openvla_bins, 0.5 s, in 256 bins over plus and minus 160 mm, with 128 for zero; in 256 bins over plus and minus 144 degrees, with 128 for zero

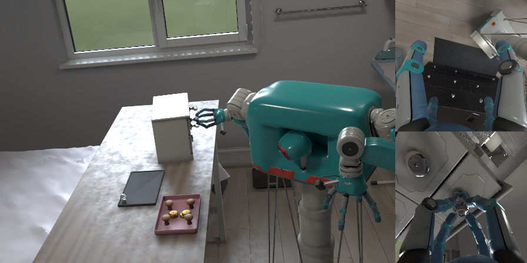R 4 -60 2298, -99 13 -3, -11 -92 -37, 25, tips 0 -20 123, 19 0 123, 0 19 123, -20 0 123. L 423 223 1330, 13 91 40, -81 -14 57, 126, tips 0 73 123, 73 0 123, 0 -73 123, -73 0 123. Base. Camera 1065, -11 -91 -41

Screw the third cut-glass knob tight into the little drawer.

127 129 128 127 128 128 12 128 138 121 113 128 119 128 111 119 144 128 119 128 128 128 128 128 128 255 128 128 128 128 128 128 128 128 128 128 128 128 128 128 128
